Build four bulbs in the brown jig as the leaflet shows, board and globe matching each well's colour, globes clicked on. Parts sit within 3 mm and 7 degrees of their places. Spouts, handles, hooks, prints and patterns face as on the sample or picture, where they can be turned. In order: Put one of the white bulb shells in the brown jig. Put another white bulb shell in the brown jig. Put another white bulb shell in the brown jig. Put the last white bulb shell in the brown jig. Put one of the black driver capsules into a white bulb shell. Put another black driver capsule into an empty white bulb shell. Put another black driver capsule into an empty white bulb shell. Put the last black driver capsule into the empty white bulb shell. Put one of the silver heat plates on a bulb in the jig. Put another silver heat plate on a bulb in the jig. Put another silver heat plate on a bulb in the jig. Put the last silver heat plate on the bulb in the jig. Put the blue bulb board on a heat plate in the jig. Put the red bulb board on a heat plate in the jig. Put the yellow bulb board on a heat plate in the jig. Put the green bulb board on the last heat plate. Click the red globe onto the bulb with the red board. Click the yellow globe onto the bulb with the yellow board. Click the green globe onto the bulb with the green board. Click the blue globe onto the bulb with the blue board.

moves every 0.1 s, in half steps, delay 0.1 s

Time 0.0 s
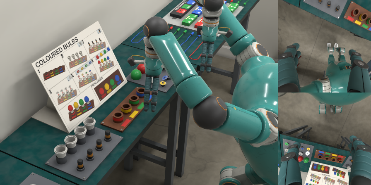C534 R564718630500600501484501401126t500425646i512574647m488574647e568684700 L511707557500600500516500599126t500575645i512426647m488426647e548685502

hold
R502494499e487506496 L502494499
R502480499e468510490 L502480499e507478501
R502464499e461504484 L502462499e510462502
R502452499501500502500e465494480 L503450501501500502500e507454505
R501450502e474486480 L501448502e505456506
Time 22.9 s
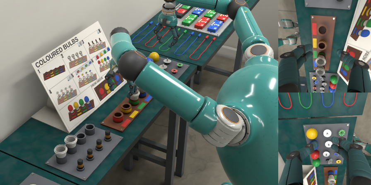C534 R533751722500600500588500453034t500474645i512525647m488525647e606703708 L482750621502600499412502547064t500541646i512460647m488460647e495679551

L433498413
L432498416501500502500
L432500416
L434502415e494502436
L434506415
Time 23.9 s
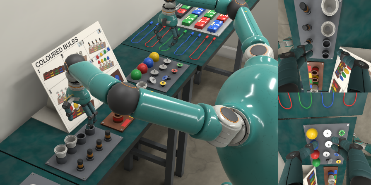C534 R533751723500600500588500453034t500474645i512525647m488525647e606703708 L446751574501600500412501547064t500541646i512460647m488460647e489684514

L466522455
L483522480500500500500
L495514494
L499506498
L500502500
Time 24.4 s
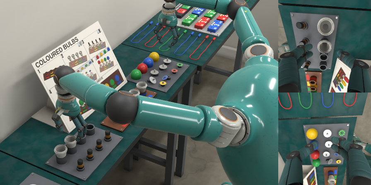C534 R533751723500600500588500453034t500474645i512525647m488525647e606703708 L440756566500600500412500547064t500541646i512460647m488460647e488687509

hold
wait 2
L500510500t500495500i500505500m500505500
L498522501
L498534501t500495500i500505500m500505500e496506506
L498538501t500495500i500505500m500505500
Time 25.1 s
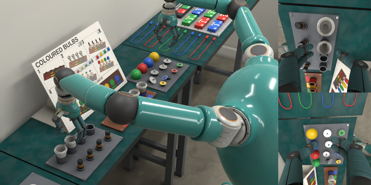C534 R533751723500600500588500453034t500474645i512525647m488525647e606703708 L439759566500600500412500547058t500538646i512463647m488463647e487688509

L500530500t500495500i500505500m500506500
L502520499t500495500i500505500m500506500
L500510500t500495500i500505500m500506500
L500504500t500495500i500505500m500506500
Lt500495500i500505500m500506500
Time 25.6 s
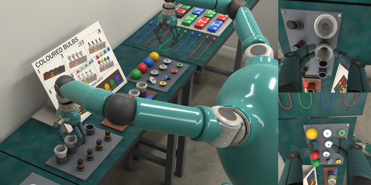C534 R533751723500600500588500453034t500474645i512525647m488525647e606703708 L439765566500600500412500547044t500531646i512470647m488470647e487690510

Lt500495500i500505500m500506500
Lt500495500i500505500m500506500
Lt500500499i500505500m500501499
L500496500t500495498i500503499m500504498
L500480500t500491497i500505498m500507497
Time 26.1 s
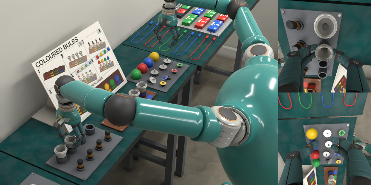C534 R533751723500600500588500453034t500474645i512525647m488525647e606703708 L439765566500600500412500547035t500528646i512476647m488475647e487690510

L500460500t500487496i500507497m500510497
L498432501t500488497m500509498
L503416505
L523426527
L544452552i500508498
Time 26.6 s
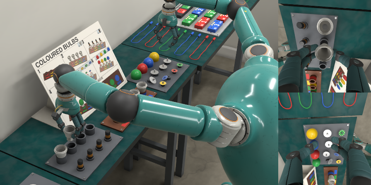C534 R533751723500600500588500453034t500474645i512525647m488525647e606703708 L440752566500600500412500547033t500526645i512476646m488476647e488686509

L559474571e507472537
L568490580
L570500581
L569504582
L569506582
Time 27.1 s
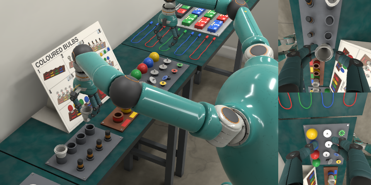C534 R533751723500600500588500453034t500474645i512525647m488525647e606703708 L455745585500600500412500547033t500526645i512476646m488476647e490680519

L569508582499500498500e508488563
L569508582e511488566
L568510580e512492568
L568514580
L568516580
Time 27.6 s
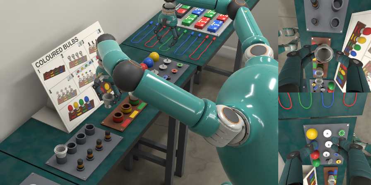C534 R533751723500600500588500453034t500474645i512525647m488525647e606703708 L473748607500600499412501547031t500525645i512476646m488477647e492677536

L564522573
L554526562
L534526541
L516524519
L503516505
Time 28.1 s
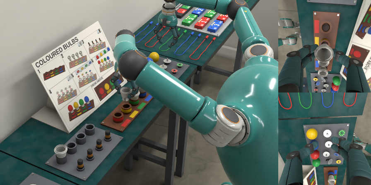C534 R533751723500600500588500453034t500474645i512525647m488525647e606703708 L488753625501600499412501547031t500525645i512476646m488477647e495679552

L500506500
hold
L500500500
hold
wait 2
L498514501499500498500
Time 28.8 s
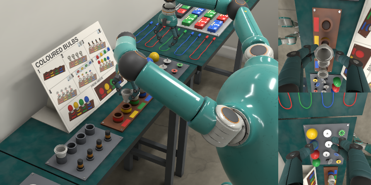C534 R533751723500600500588500453034t500474645i512525647m488525647e606703708 L489756626501600499412501547031t500525645i512476646m488477647e495680553

L496530502498500496500
L496536502498500496500
L498534501
L500526500
L500522500
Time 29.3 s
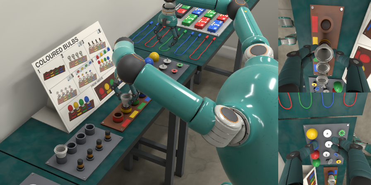C534 R533751723500600500588500453034t500474645i512525647m488525647e606703708 L488763626503600498412503547031t500525645i512476646m488477647e493685555

hold
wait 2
L500500500
hold
L499502498t500495499i500504499m500505499
L499506498t500501500i500501500m500501500
